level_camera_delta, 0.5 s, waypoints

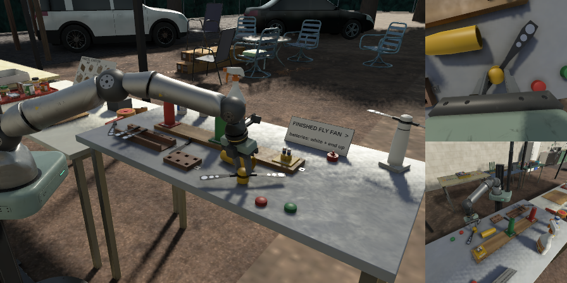R 98 511 919, 20 96 19, 71 0 -71, 34. Base. Camera 566, 0 41 91, 100 0 0

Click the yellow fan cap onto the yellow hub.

R500509499501500500490 B500500500
